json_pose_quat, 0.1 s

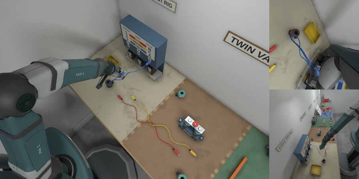R 555 181 1049, 42 -42 -81, 29 90 -31, 0, tips 17 36 105, 19 58 107, 6 45 62. Camera 322 -241 1803, 26 37 -89, 72 -69 -8
{"arm": {"position": [0.555, 0.181, 1.049], "rotation": [0.242, 0.105, 0.945, -0.193], "gripper": 0.000, "thumb": [0.017, 0.036, 0.105], "index": [0.019, 0.058, 0.107], "middle": [0.006, 0.045, 0.062]}}

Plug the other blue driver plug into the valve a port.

{"arm": {"position": [0.563, 0.234, 1.035], "rotation": [0.232, 0.036, 0.951, -0.201], "thumb": [0.021, 0.059, 0.090], "index": [0.023, 0.035, 0.090]}}
